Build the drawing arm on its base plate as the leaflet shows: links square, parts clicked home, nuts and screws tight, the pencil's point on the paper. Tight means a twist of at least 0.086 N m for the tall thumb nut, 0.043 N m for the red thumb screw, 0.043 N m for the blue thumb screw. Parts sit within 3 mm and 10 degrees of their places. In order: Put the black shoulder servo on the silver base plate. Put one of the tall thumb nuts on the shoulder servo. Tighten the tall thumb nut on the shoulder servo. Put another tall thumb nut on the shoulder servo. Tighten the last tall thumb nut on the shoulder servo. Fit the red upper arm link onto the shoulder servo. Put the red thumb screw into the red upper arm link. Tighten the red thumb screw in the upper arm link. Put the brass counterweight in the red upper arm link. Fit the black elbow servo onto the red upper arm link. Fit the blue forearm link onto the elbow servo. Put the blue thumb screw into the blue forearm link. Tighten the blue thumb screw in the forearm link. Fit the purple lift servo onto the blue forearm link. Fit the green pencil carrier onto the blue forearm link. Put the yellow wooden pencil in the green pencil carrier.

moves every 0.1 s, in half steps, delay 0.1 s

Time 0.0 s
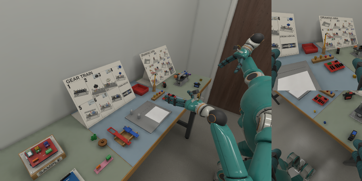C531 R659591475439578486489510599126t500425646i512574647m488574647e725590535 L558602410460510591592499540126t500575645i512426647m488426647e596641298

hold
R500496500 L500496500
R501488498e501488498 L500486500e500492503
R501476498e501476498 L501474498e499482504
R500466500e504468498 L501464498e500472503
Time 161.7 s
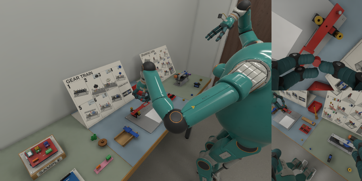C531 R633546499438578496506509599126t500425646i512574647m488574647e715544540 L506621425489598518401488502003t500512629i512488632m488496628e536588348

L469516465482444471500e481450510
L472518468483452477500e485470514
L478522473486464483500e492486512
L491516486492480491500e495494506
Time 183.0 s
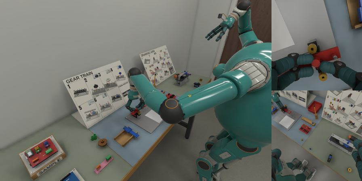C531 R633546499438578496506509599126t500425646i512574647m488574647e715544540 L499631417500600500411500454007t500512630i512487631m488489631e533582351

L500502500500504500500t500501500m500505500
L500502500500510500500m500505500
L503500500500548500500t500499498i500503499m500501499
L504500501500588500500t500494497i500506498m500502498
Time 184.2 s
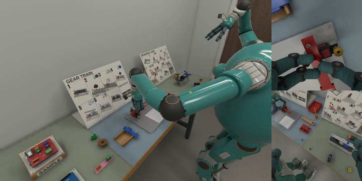C531 R633546499438578496506510599126t500425646i512574647m488574647e715544540 L500631416500600500476500597000t500511630i512487631m488499626e533577349

L502500491500562500500
L501500493500522500500
hold
hold
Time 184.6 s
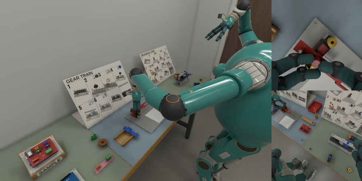C531 R633546499438578496506510599126t500425646i512574647m488574647e715544540 L501631416500600500505500600000t500511630i512488631m488499627e533576348

L501500496499476502500t500492495i500508496
L500500497497452500500t500497499i500503499
L500500500498428499500t500501500i500499500m500499500
L500500500500408500500t500502500i500498500m500497500
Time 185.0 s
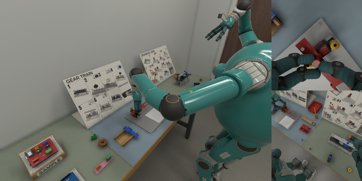C531 R633546499438578496506509599126t500425646i512574647m488574647e715544540 L501631416500600500474500596001t500511630i512488631m488499627e533576349

L497500500500398500500t500504499i500496500m500496500
L496500502499398502500t500504499i500495500m500495500
L495502503499398502500t500504499i500498499m500490502
L495502503500400500500t500502500m500490503e502518507
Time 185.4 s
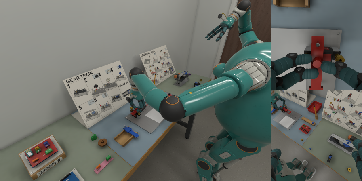C531 R633546499438578496506509599126t500425646i512574647m488574647e715544540 L500631416500600500414500551010t500516629i512484631m488494627e533578349

L494500500500400500500i500501500m500492503
L496500499500400500500t500499500i500501500
L494500500499400502500t500499500
L496500499497406500500m500499501
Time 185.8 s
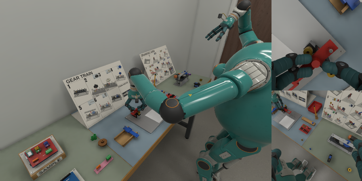C531 R633546499438578496506509599126t500425646i512574647m488574647e715544540 L499631416500600500401500487014t500516630i512484631m488486630e533581350

L497498500500442500500
L499500502500480500500
hold
hold
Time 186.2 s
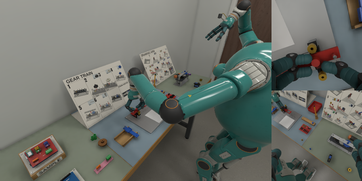C531 R633546499438578496506509599126t500425646i512574647m488574647e715544540 L498631417500600500412500453014t500516630i512485631m488486630e533582351

Lt500496500i500504500m500504500
L500500500500502500500t500495500i500505500m500505500
Li500505500m500505500
L500500500500502500500t500496500i500500499m500505500
L500500500500504500500t500501500i500499499m500505500
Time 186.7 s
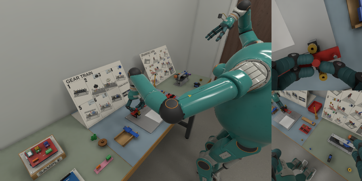C531 R633546499438578496506509599126t500425646i512574647m488574647e715544540 L499631417500600500411500454007t500512630i512487631m488490631e533582351

L500502500500510500500m500505500
L503500500500548500500t500499498i500504499m500501499
L504500501501588498500t500494496i500507497m500502497
L506500500501606498500t500490494i500509496m500504496
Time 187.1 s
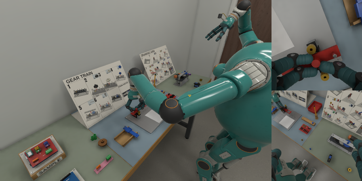C531 R633546499438578496506509599126t500425646i512574647m488574647e715544540 L499631417500600500405500469005t500512629i512486631m488494630e533581351

L504500498501608498500i500509496m500505497
L505500497500608500500t500491495i500510495
L507500495502608501500t500491495i500511495
L505500494501610498500m500502500e501496490
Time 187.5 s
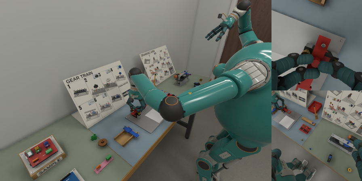C531 R633546499438578496506509599126t500425646i512574647m488574647e715544540 L500631417500600500412500548001t500510629i512487631m488498627e533578350

L504500493501610498500
L502500491500608500500
L502500491500600500500
L499502492500564500500
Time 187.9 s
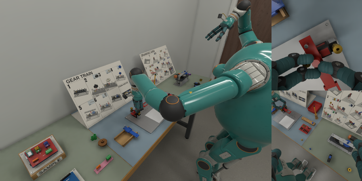C531 R633546499438578496506509599126t500425646i512574647m488574647e715544540 L501631416500600500485500599000t500511629i512487631m488500627e532576348

hold
L500502494500502500500
hold
L498502496500494500500t500493496i500508496
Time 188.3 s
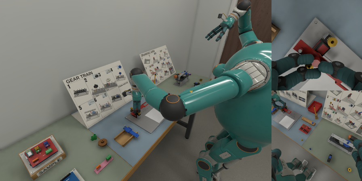C531 R633546499438578496506509599126t500425646i512574647m488574647e715544540 L501631416500600500504500600000t500511629i512487631m488500627e533576348

L498500496500478500500t500497499i500503499
L500500497500454500500t500501500i500499500m500499500
L498500499498428499500t500502500i500498500m500498500
L497502500498408499500t500503499i500496500m500496500
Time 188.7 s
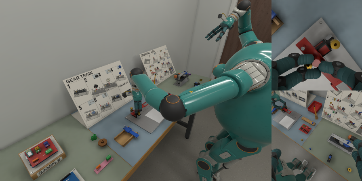C531 R633546499438578496506510599126t500425646i512574647m488574647e715544540 L501631416500600500481500598002t500512630i512487631m488499627e533576348

L496502502499398502500t500504499i500495500m500495500
L496500502499398502500t500504500i500497500m500489502
L496500505500400500500t500504500i500500499m500490503
L496500505500400500500t500501500m500492503
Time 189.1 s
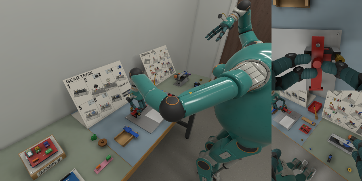C531 R633546499438578496506509599126t500425646i512574647m488574647e715544540 L500631416500600500419500559012t500516629i512483631m488492628e533578349

L496500502500400500500t500499500m500495502e502516507
L494500500497398500500i500501500
L494500500497400500500
L496500499500408500500
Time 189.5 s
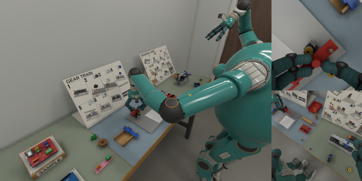C531 R633546499438578496506509599126t500425646i512574647m488574647e715544540 L499631417500600500401500487014t500516629i512484631m488486630e533581350

L497500497500442500500
L498500499500480500500
hold
L502500501500500500500
